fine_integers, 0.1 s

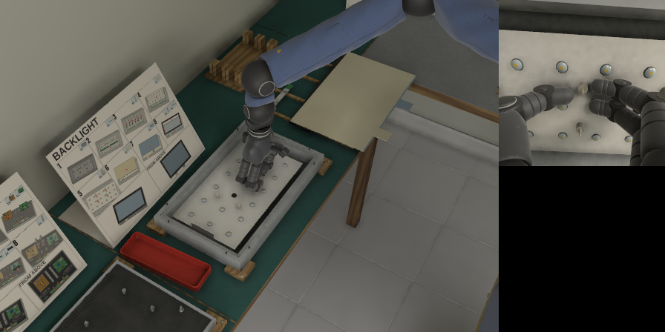R 826 -181 20, -1 0 -100, 0 100 0, 21, tips 0 -22 159, 15 21 160, -15 21 160. Base. Camera 235 790 1304, 37 -57 -74, -84 -54 0
82566,-18091,2004,38,-31344,69,2067,0,-2226,15864,1517,2092,16022,-1517,2090,16015,0,0,0

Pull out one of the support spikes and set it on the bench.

82552,-18107,2048,36,-31370,64,1871,0,-1973,15863,1517,1886,16026,-1517,1884,16019,13,-2,2
